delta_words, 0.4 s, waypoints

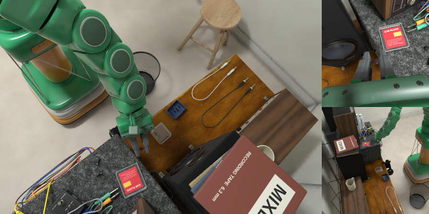R 10 648 67, 22 71 -67, -94 -4 -35, 21. Camera 1568, 10 95 30, 99 -11 0

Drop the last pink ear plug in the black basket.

R right 33 down 32 away 143 ccw 5 tipleft 1 close 4
